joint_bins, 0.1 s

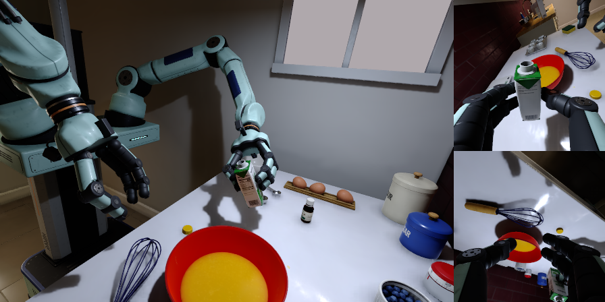R joints 26 23 25 128 -99 17 -43, 599 -237 156, 52 16 -84, -44 89 -10, 48, tips 0 -36 177, 15 35 178, -15 34 178. L joints 15 56 22 90 57 31 -78, 762 -13 158, 41 -81 -42, -88 -22 -42, 34, tips 0 28 176, 15 -28 178, -15 -28 178. Torso joints 519. Camera 931 -471 407, -44 83 -34, 87 49 9

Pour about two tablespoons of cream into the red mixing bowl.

132 127 131 130 115 128 140 80 128 128 128 128 128 128 128 128 128 136 133 145 132 149 107 105 32 128 128 128 128 128 128 128 128 128 128
